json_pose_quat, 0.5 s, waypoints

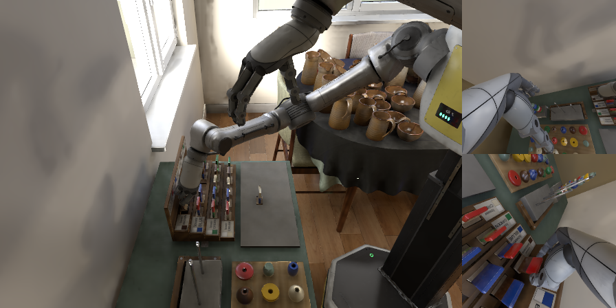R 778 -387 127, 37 -35 -86, 45 88 -16, 22, tips 14 24 134, 17 75 135, 7 49 68, -11 46 60. L 648 -89 599, 0 0 -100, -100 0 0, 104, tips 9 10 133, 25 -112 135, 6 -113 135, -11 -113 131. Base. Camera 898 336 888, -30 -71 -64, -91 41 -3
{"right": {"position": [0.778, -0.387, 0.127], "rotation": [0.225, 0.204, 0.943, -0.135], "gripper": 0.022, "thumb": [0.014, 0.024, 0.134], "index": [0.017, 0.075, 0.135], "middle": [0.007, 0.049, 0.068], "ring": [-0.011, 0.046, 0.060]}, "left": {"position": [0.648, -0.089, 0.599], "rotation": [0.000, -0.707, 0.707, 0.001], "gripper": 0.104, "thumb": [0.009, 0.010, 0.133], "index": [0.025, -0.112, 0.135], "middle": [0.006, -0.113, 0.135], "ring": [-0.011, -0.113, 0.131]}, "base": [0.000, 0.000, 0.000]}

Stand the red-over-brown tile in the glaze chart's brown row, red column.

{"right": {"position": [0.778, -0.387, 0.121], "rotation": [0.225, 0.201, 0.944, -0.133], "gripper": 0.008, "thumb": [0.015, 0.032, 0.132], "index": [0.018, 0.066, 0.133], "middle": [0.007, 0.048, 0.068], "ring": [-0.011, 0.045, 0.061]}, "left": {"position": [0.648, -0.089, 0.598], "rotation": [0.000, -0.707, 0.707, 0.002]}}
